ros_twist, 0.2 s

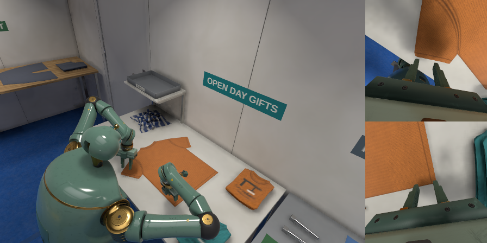R 437 -165 56, 18 0 -98, 4 -100 0, 36. L 345 159 60, -20 -15 -97, 58 -82 1, 36. Base. Camera -9 -687 997, 56 61 -56, 76 -65 5

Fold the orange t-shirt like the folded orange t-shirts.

right_twist: {linear: {x: 0.016, y: 0.001, z: -0.083}, angular: {x: 0.00, y: 0.00, z: 0.00}}
right_gripper: {position: 0.036}
left_twist: {linear: {x: -0.002, y: -0.003, z: -0.084}, angular: {x: 0.03, y: -0.03, z: -0.05}}
left_gripper: {position: 0.036}
cmd_vel: {linear: {x: 0.000, y: 0.000}, angular: {z: 0.00}}
